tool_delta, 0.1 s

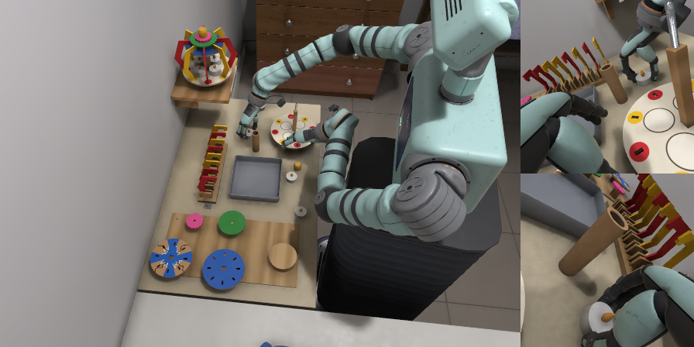R -45 1067 945, 0 100 -1, -70 0 -71, 31, tips 12 16 105, 18 59 105, 3 59 105. L 123 1015 851, -12 94 33, 98 7 16, 81, tips 13 10 103, 18 -89 104, 3 -89 105. Base. Camera 1082, 0 81 58, 100 0 0

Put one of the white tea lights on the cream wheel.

R500499497500500500485t500507499i500497499m500498499 L500500500t500500500i500500500m500500500 B500500500
